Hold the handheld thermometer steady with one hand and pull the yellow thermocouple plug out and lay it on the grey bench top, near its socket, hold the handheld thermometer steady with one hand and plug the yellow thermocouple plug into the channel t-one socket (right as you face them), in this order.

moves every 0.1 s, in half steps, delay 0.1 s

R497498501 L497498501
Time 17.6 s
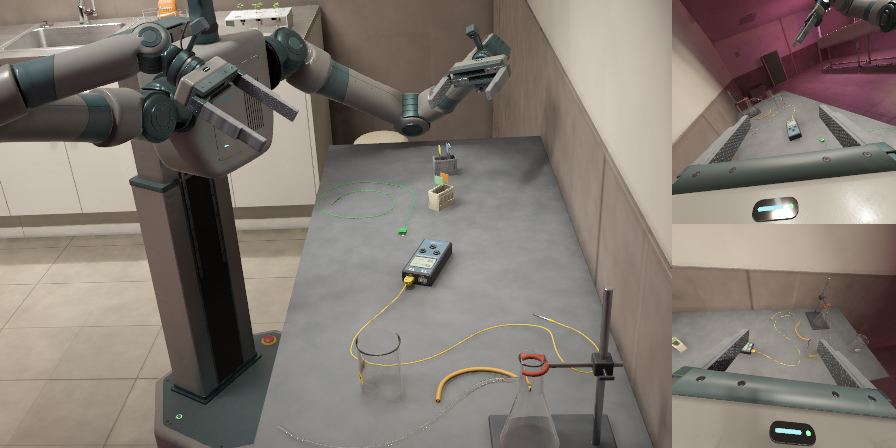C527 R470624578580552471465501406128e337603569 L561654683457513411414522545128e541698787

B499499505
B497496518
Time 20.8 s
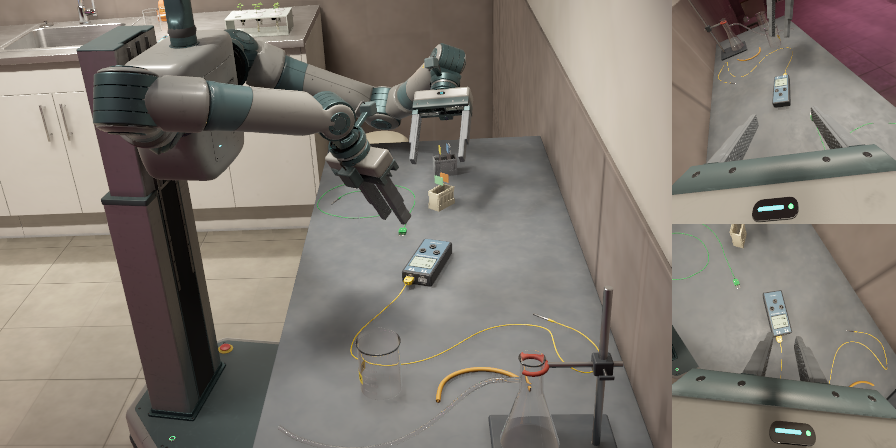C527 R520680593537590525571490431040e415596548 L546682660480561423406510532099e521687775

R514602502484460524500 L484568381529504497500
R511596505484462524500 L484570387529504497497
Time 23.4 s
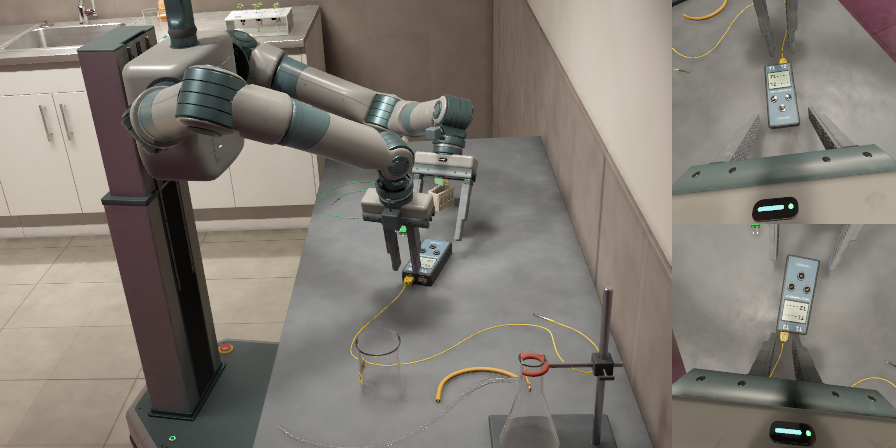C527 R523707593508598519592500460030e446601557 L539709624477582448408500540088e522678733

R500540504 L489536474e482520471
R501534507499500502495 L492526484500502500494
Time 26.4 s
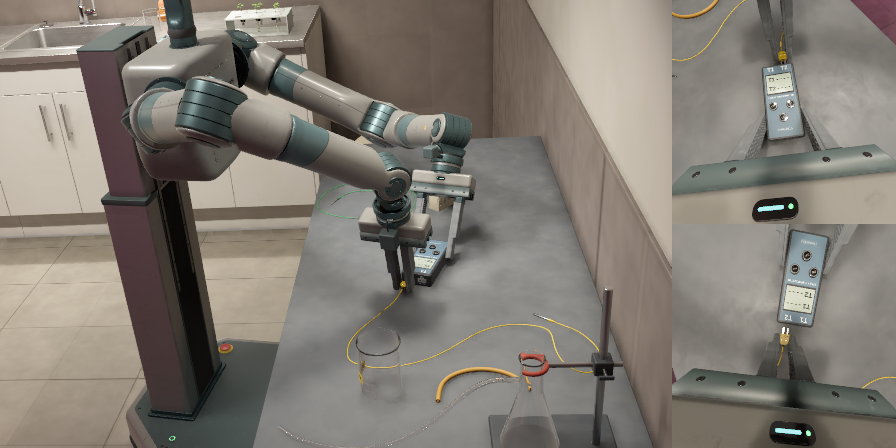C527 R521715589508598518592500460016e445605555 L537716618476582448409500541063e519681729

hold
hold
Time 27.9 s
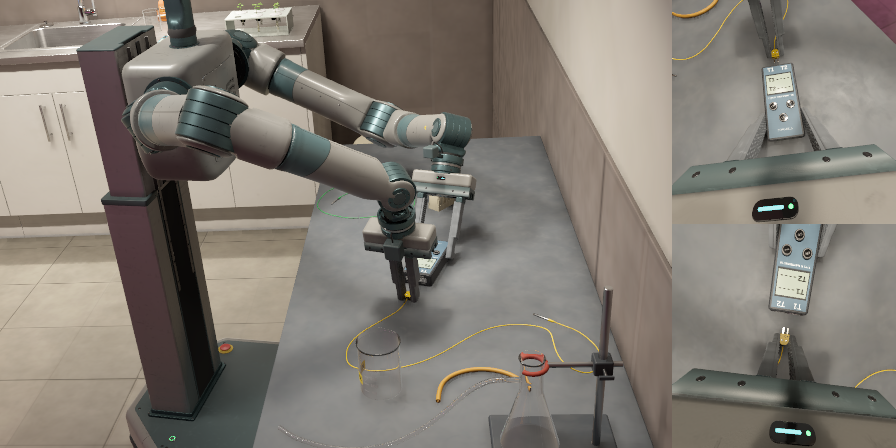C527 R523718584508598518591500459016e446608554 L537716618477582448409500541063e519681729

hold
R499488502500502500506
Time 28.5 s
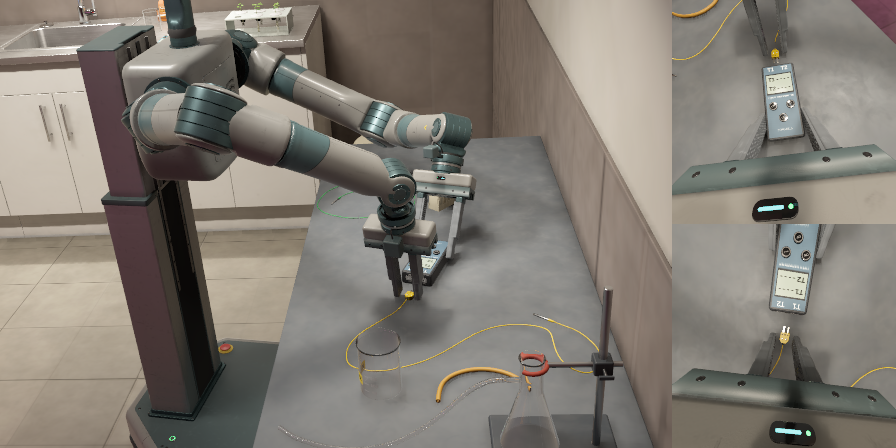C527 R522715584508598518591500459030e445607554 L537716618477582448409500541063e519681729

R498464504
R499478502
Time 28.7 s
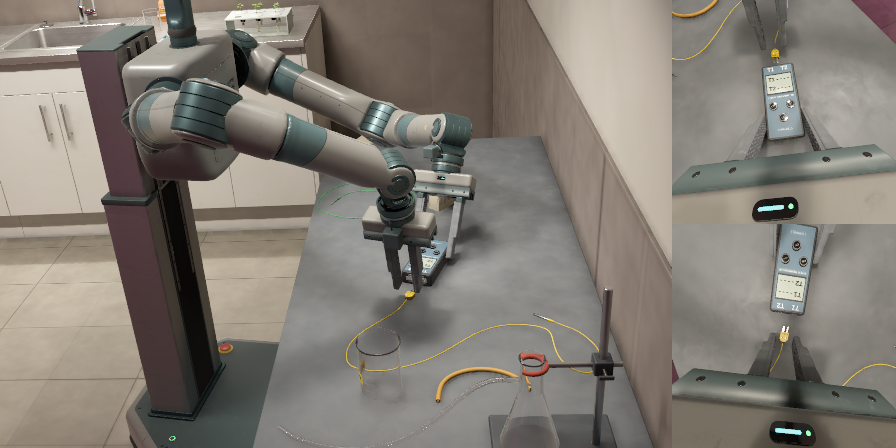C527 R522711584508598518591500459030e444605554 L537716618477582448409500541063e519681729

hold
hold
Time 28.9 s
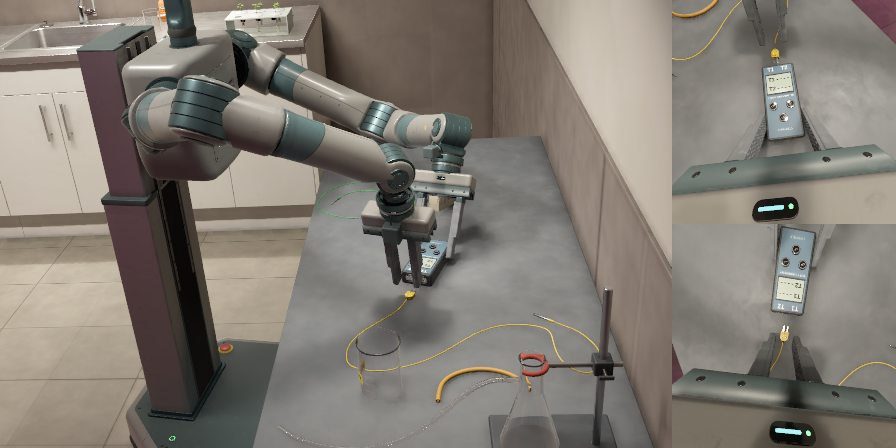C527 R522709584508598518591500459030e443604554 L537716618477582448409500541063e519681729

hold
hold
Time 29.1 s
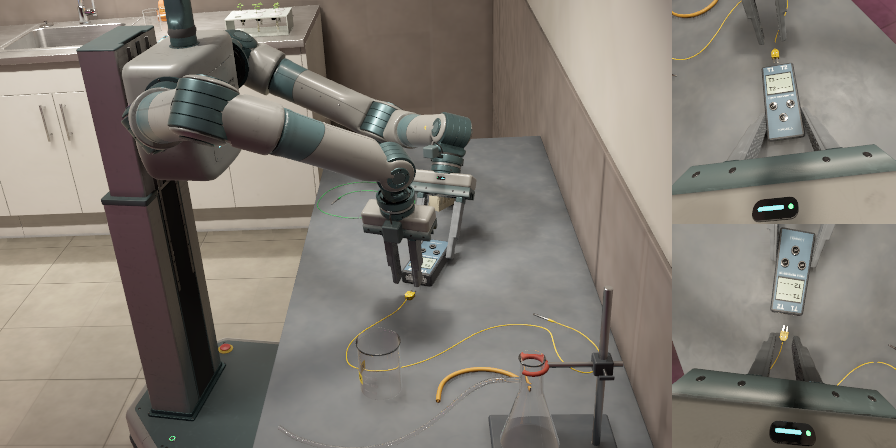C527 R523709584508598518591500459030e443604554 L537716618477582448409500541063e519681729

R497506503
R497516503498502499500
R497530503497506501500
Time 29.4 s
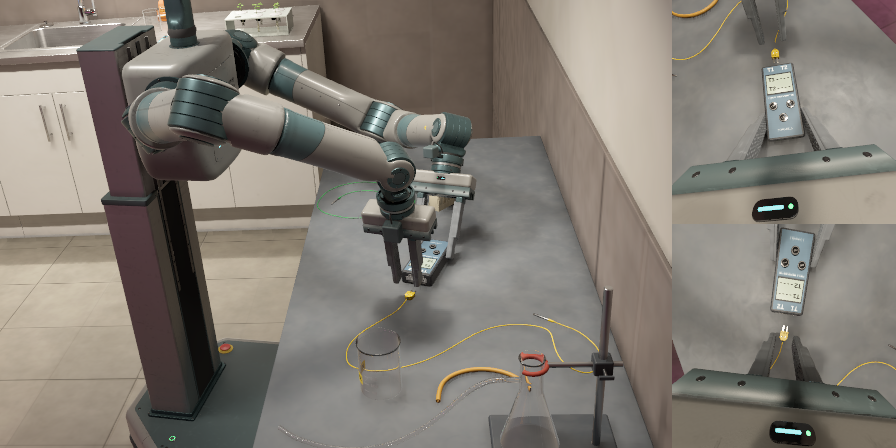C527 R523709584508598518591500459030e443604554 L537716618477582448409500541063e519681729

R499538502497508501500
R499538502497508501500
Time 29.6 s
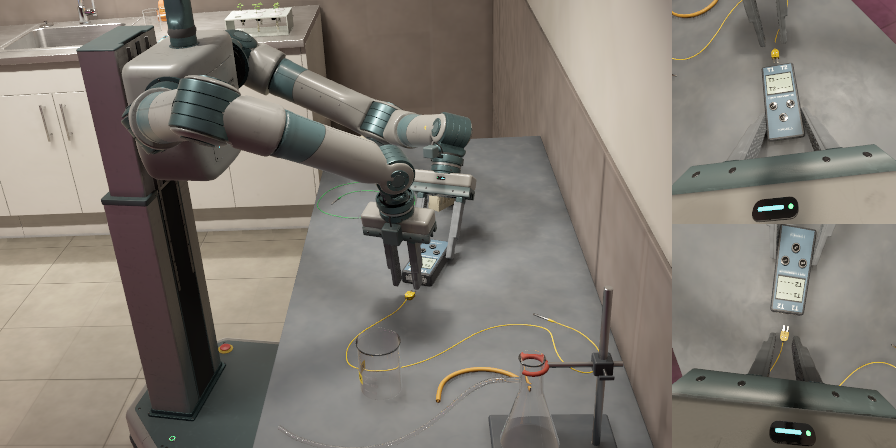C527 R522711584508598517591500458030e444604554 L537716618477582448409500541063e519681729

R499532502497508501497
R499522502
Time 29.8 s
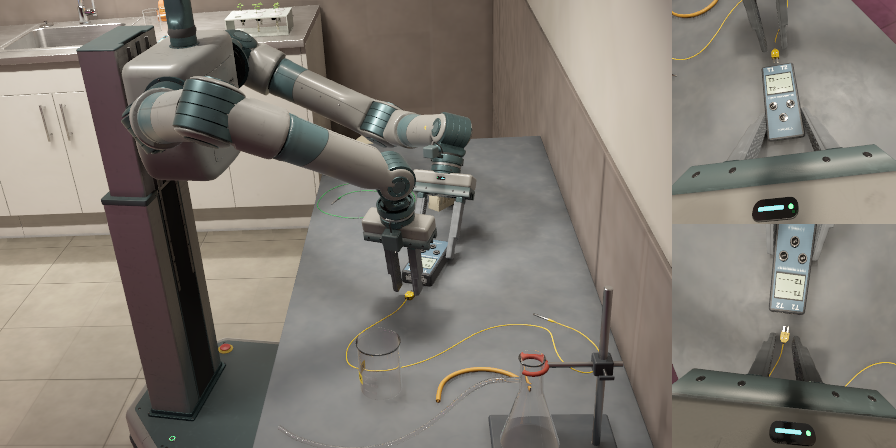C527 R522714584508598516590500455030e445605555 L537716618477582448409500541063e519681729

hold
hold
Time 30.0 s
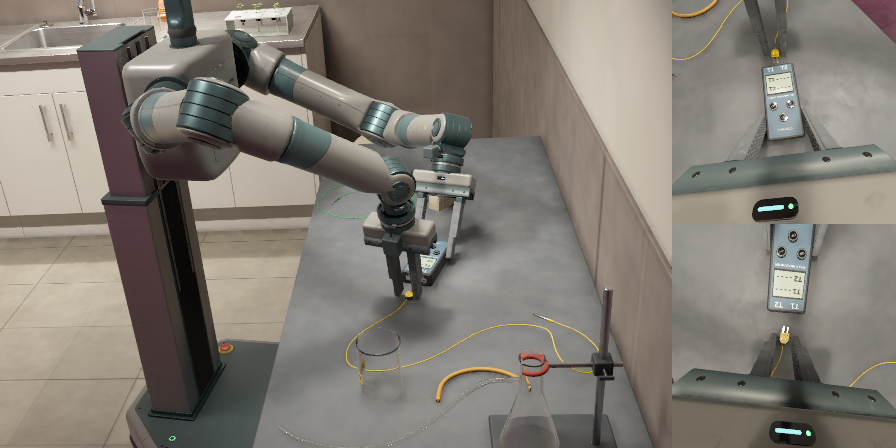C527 R522717584508598516589500454027e446605555 L537716618477582448409500541063e519681729

hold
R497500501
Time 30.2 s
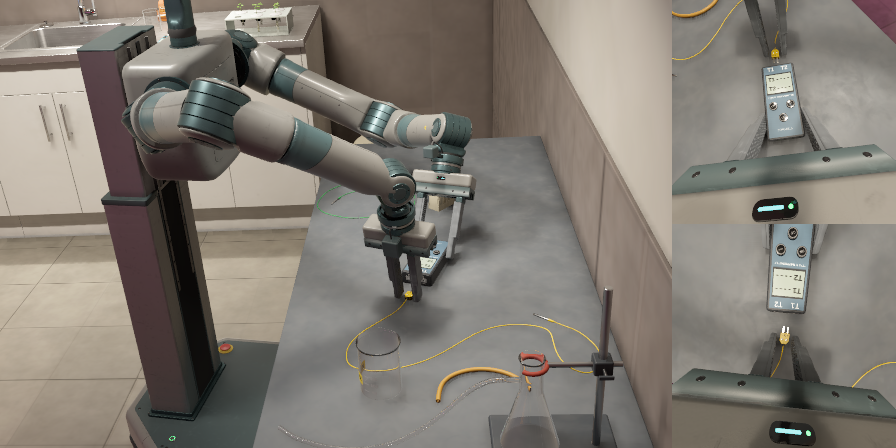C527 R522717584508598515589500454027e447606555 L537716618477582448409500541063e519681729

R497500501498500499496
hold
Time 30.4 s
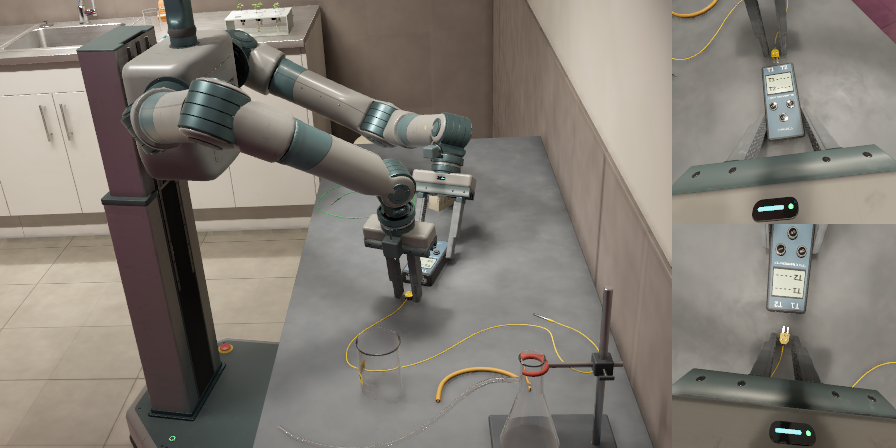C527 R522718584508598515589500453027e447606555 L537716618477582448409500541063e519681729

hold
R498496504
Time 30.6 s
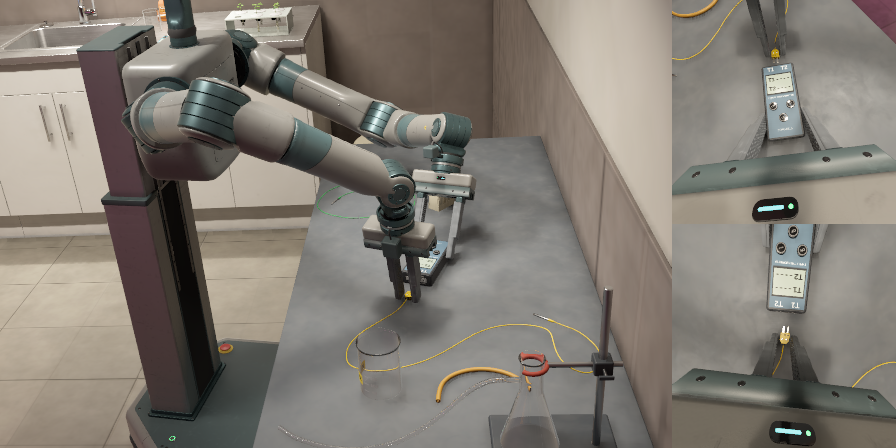C527 R522718584508599515589500453023e447606555 L537716618477582448409500541063e519681729

hold
R498496504500500500485
R499498502
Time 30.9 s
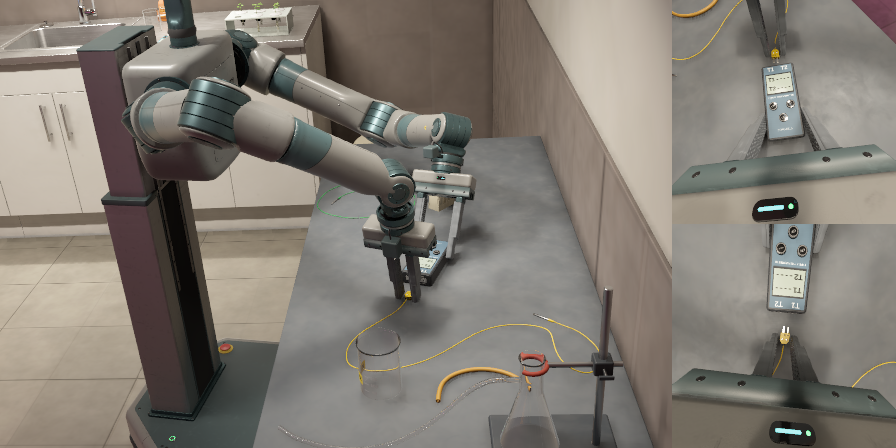C527 R522718584508599515589500453023e447605555 L537716618477582448409500541063e519681729

R499498502
hold
hold
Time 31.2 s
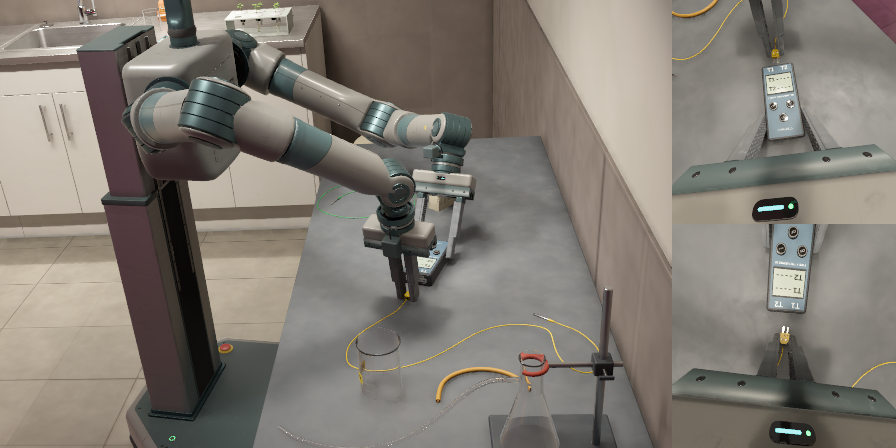C527 R522718584508599515589500453016e447605555 L537716618477582448409500541063e519681729

hold
R500492504500498500500
R502486505502496501500
R511482509503494499500
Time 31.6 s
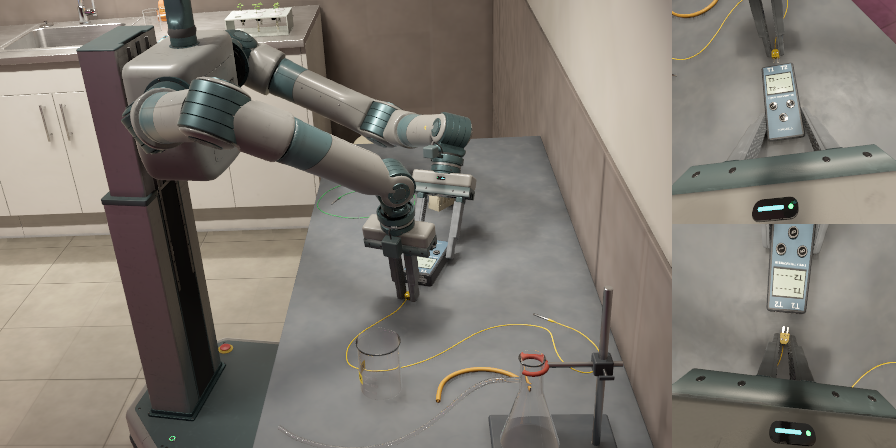C527 R522717584508599515589500454016e447605555 L537716618477582448409500541063e519681729

R517482511503492499500
R521488513503492499500
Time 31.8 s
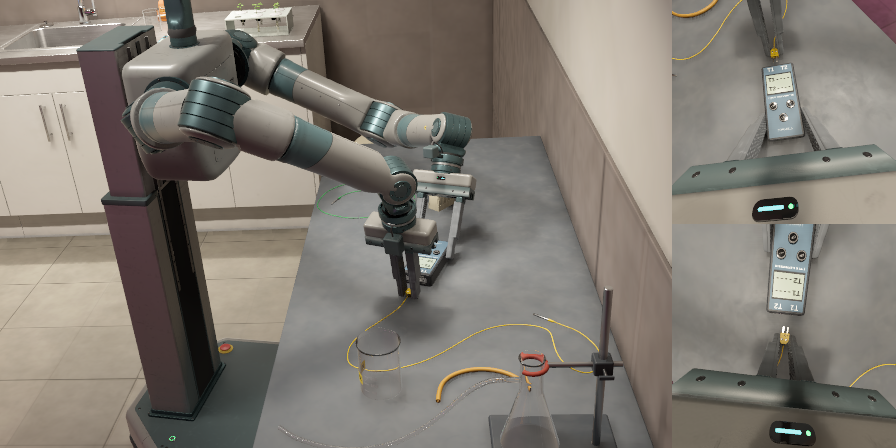C527 R523716584508598516589500455016e447605555 L537716618477582448409500541063e519681729

R518492514
R513494510501496498500
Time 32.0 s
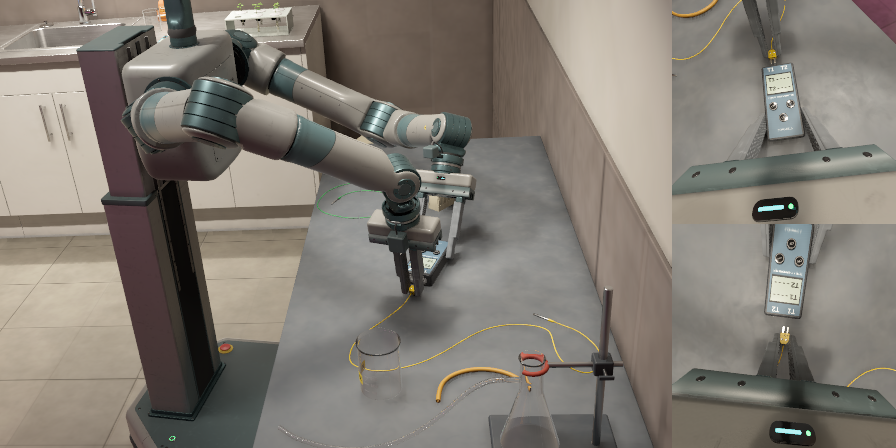C527 R525715585508598517591500458016e448606556 L537716618477582448409500541063e519681729

hold
R503496503
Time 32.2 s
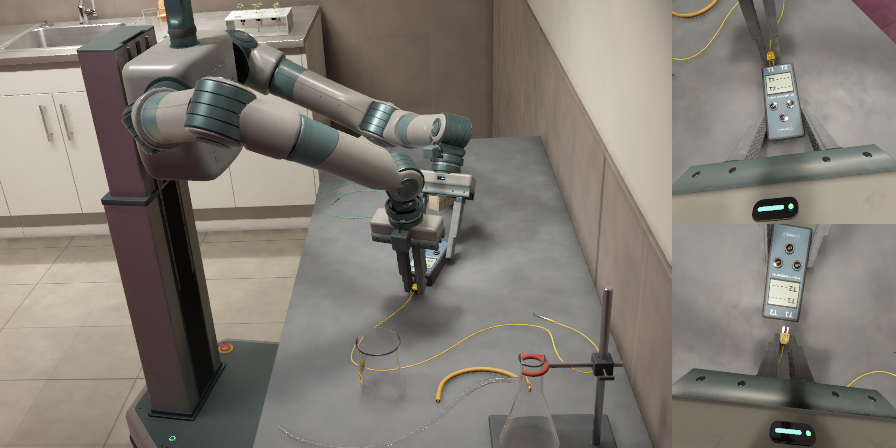C527 R526715586508598517591500458016e449606556 L537716618477582448409500541063e519681729

hold
hold
hold
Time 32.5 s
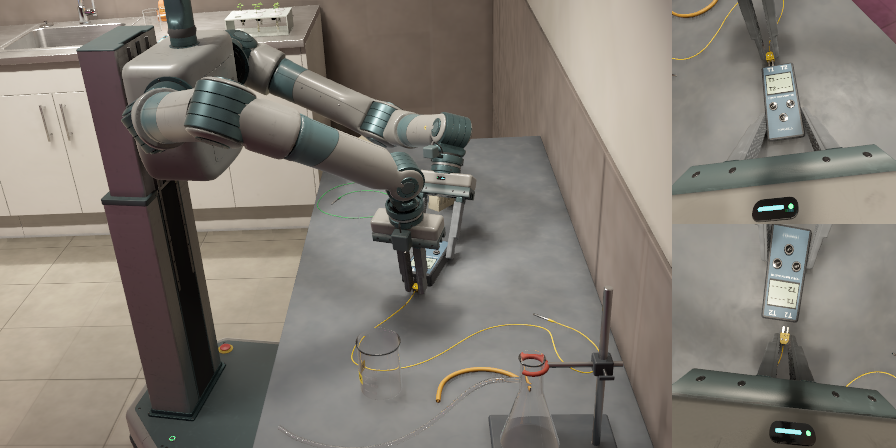C527 R527715586508598517591500459016e449606556 L537716618477582448409500541063e519681729

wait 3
R498498504
R501498507
R502498512
R502498512
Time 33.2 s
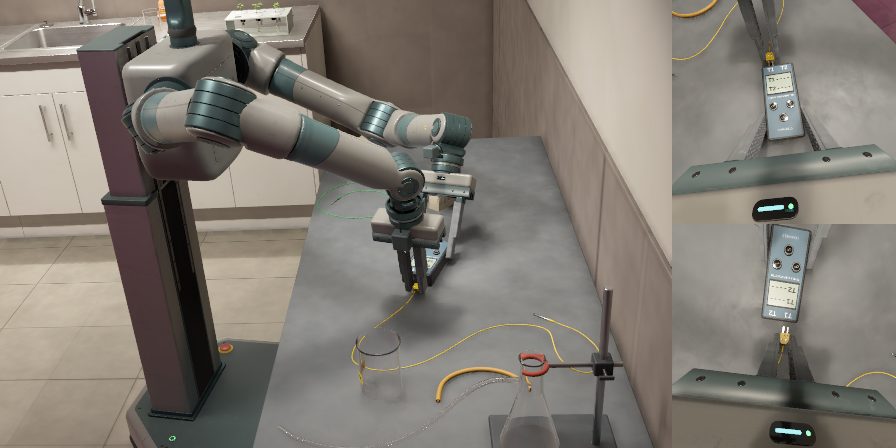C527 R527715586508598517591500459016e449606557 L537716618477582448409500541063e519681729

R502498512500498500500
R502498510
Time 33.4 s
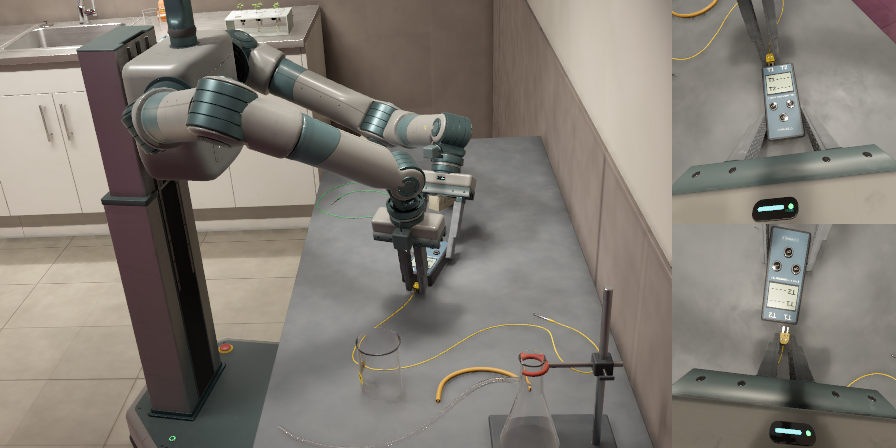C527 R527715587508598517591500459016e450606557 L537716618477582448409500541063e519681729

R502498512e510512502
R504498512
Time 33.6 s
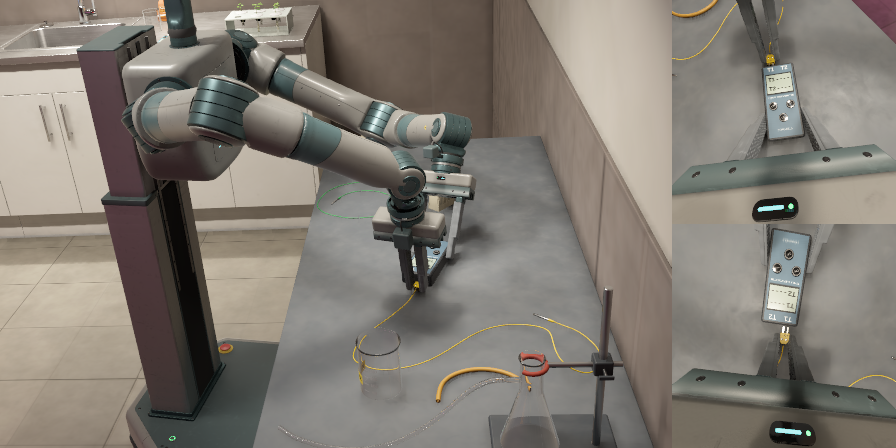C527 R527715588508598517591500459016e450606557 L537716618477582448409500541063e519681729

R505498515
R504498517
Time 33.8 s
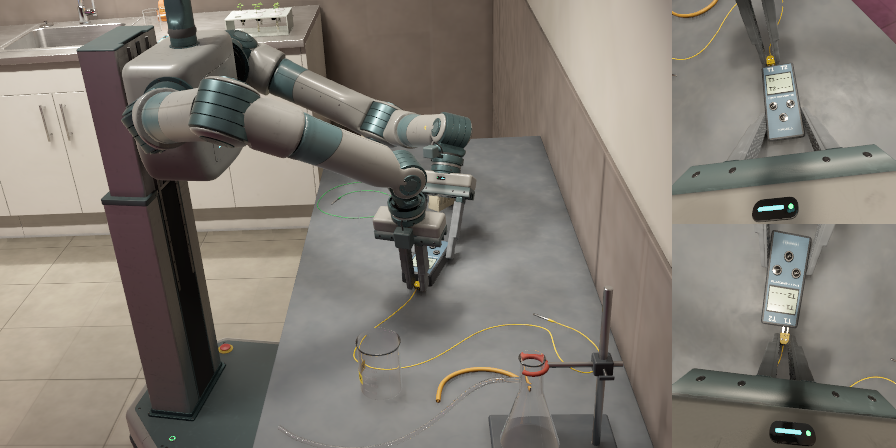C527 R528715588508598517591500459016e450606557 L537716618477582448409500541063e519681729

R506496518
R505498519
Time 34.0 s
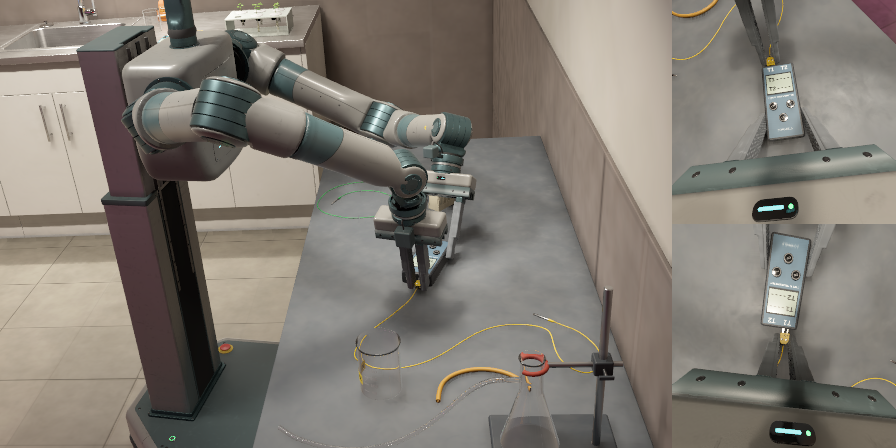C527 R528715589508598517591500459016e451606558 L537716618477582448409500541063e519681729

R505498519
R507498520
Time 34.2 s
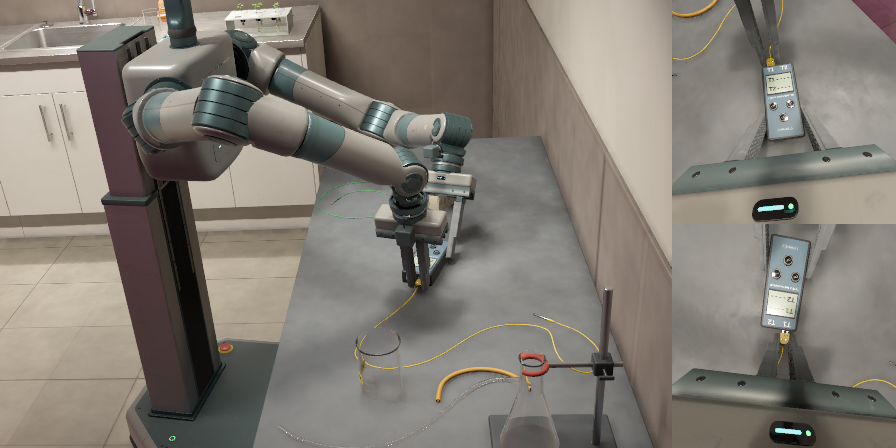C527 R528715590508598517591500459016e452606558 L538716619477582448409500541063e519681729

R505498519
R504498517
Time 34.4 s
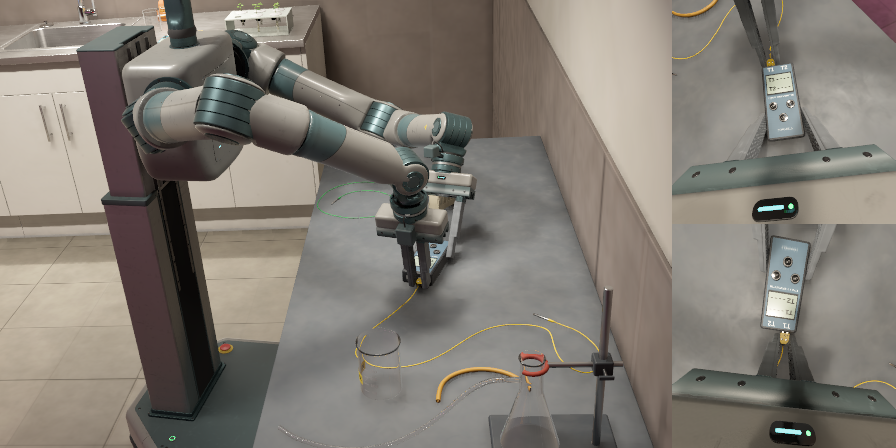C527 R529715591508598516591500459016e453606559 L538716619477582448409500541063e519681729

R502498512
R500498506
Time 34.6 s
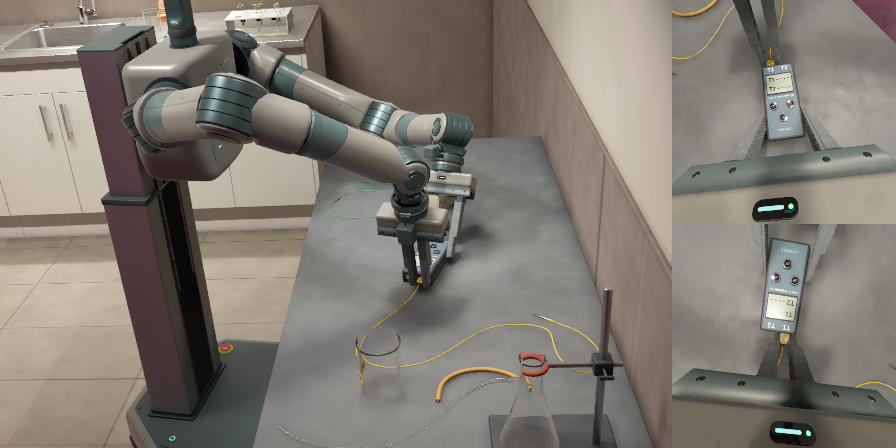C527 R529715591508598516591500459016e453605559 L538716619477582448409500541063e519681729

R497498501
R496498498
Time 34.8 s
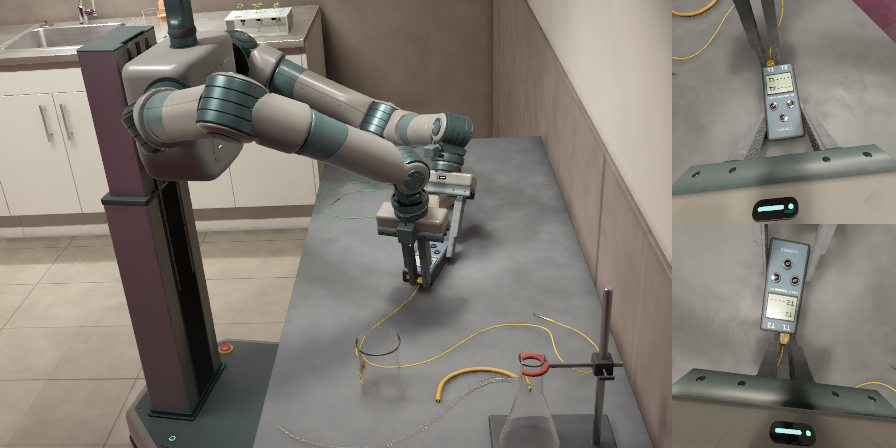C527 R529715591508598516591500459016e453605559 L538716619477582448409500541063e519681729

R495498496
R493498495
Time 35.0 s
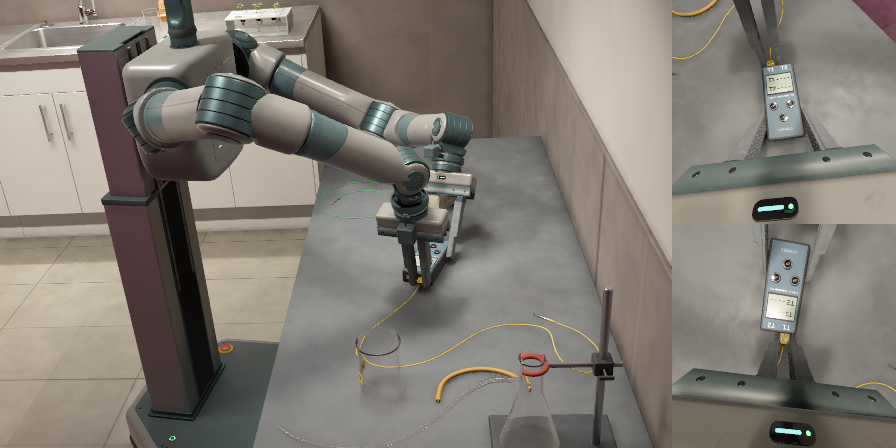C527 R529715591508598517591500459016e453606559 L538716619477582448409500541063e519681729

R495496496
hold
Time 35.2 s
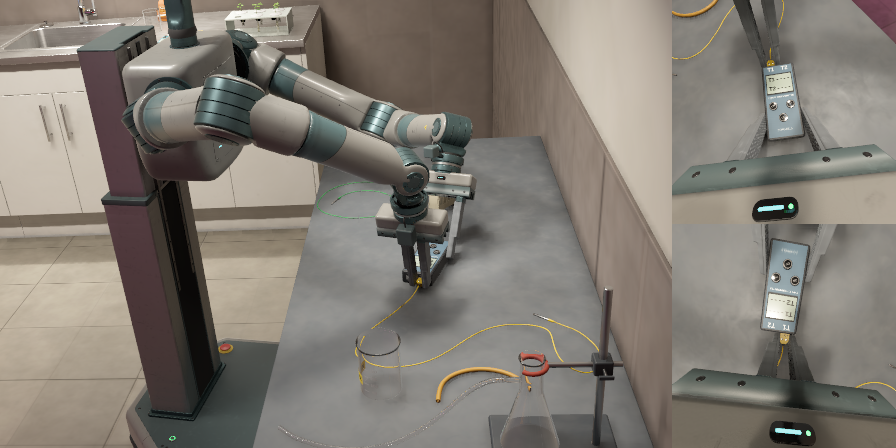C527 R529715591508598518591500459016e452606558 L538716619477582448409500541063e519681729

hold
hold
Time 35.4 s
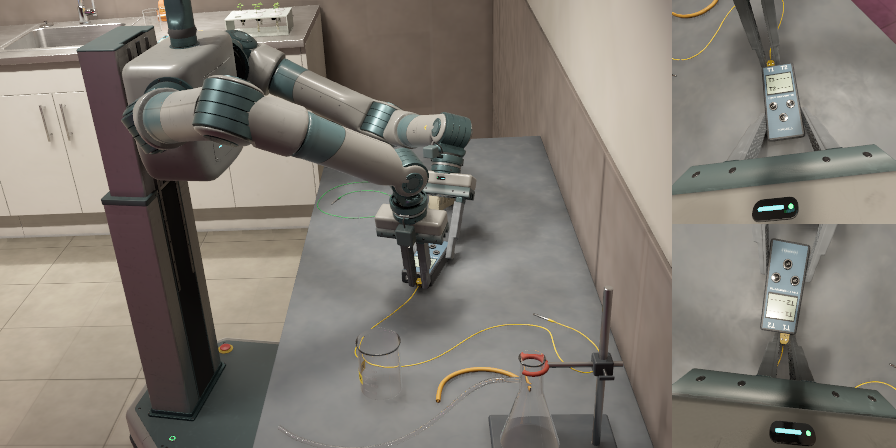C527 R529715591508598518591500459016e452606558 L537716618477582448409500541063e519681729

L499498502
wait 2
L498498504
L498498504
hold
R497498501
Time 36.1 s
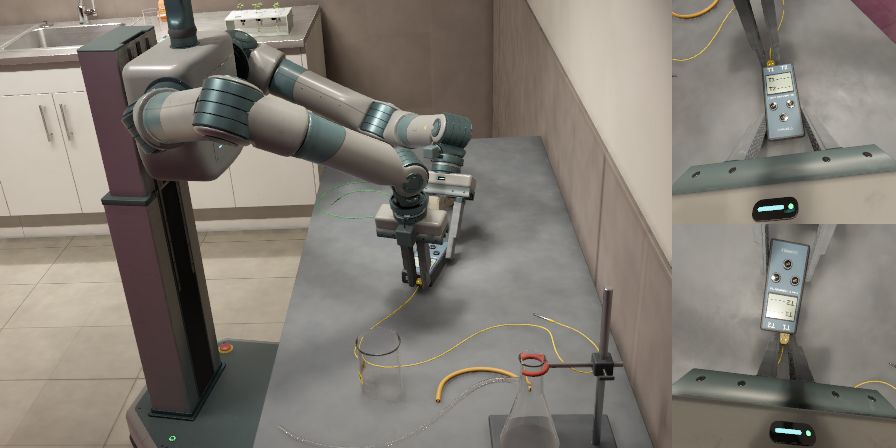C527 R529715590508598518591500459016e452606558 L537716618477582448409500541063e519681729

hold
R497498501500500500515 L498498504500500500514
R497498501500500500509 L498498504500500500509
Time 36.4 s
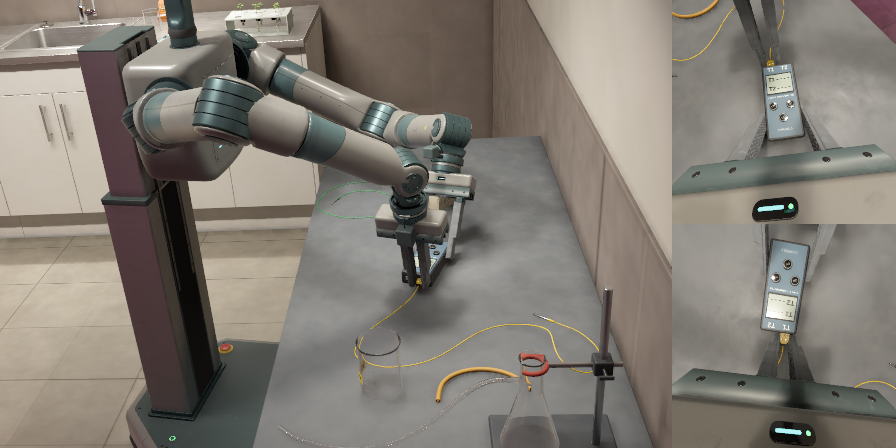C527 R529715590508598518591500459016e452606558 L537716618477582448409500541064e519681729

hold
L497496501
